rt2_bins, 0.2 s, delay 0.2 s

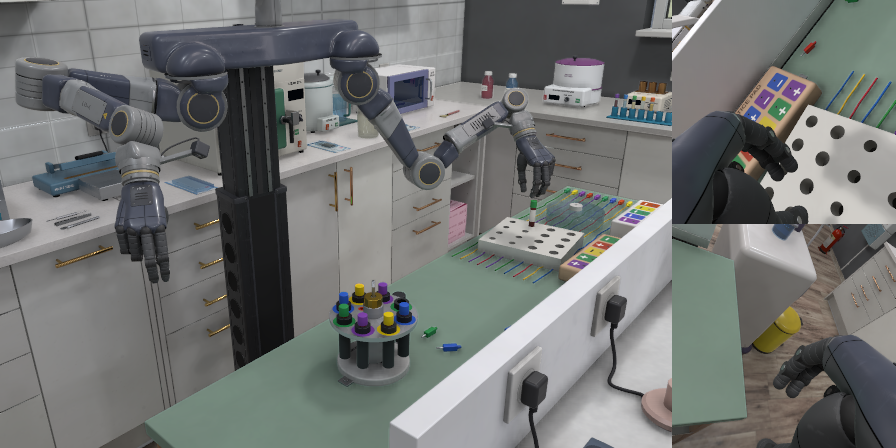R 379 -439 246, 0 0 -100, 92 -39 0, 45, tips 15 17 124, 24 77 125, 7 77 126, -10 40 66, -21 39 60. L 365 564 154, 0 -1 -100, -97 23 0, 29, tips 15 -24 125, 24 -69 126, 7 -69 126, -10 -40 66, -21 -39 60. Base. Camera 1278 -729 677, -75 54 -38, 59 80 -2

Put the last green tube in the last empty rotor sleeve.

0 128 128 128 128 128 128 134 128 128 128 128 128 128 128 128 128 128 128 128 128 128 128 126 136 119 127 128 129 177 128 128 128 128 128 128 128 128 128 128 128 128 128 128 128 128 128 128
